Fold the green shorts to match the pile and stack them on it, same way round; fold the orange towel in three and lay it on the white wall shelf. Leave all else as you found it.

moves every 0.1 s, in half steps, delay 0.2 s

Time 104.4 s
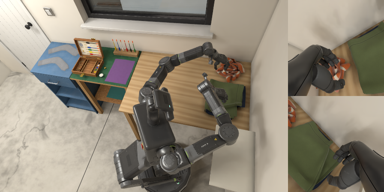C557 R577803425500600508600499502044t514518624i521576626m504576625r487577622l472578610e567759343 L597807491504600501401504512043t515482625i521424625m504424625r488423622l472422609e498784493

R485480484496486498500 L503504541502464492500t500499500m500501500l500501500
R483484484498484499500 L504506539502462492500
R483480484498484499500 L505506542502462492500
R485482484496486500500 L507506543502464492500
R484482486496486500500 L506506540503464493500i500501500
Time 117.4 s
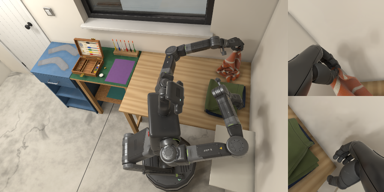C557 R593794405500600500600500508044t514518624i521576626m504576625r487577622l472578610e572751323 L630784512554584507416554490000t510451620i519443626m503444625r487450622l473449609e510780515

L475434497501502487500
L482448496501502489500
L490472498
hold
hold
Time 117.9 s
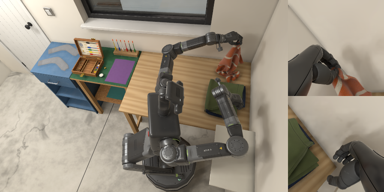C557 R593793405501600500600499508044t514518624i521576626m504576626r487577622l472578610e572751323 L626771511561579507422561491000t510451620i519443626m503444625r487450622l473449609e505777516

hold
L497496497
hold
hold
hold
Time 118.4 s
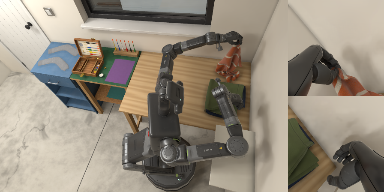C557 R593794405500600500600500508044t514518624i521576626m504576625r487577622l472578610e572751323 L626771511561579507422561491000t510451620i519443626m503444625r487450622l473449609e505777516

hold
hold
hold
hold
hold
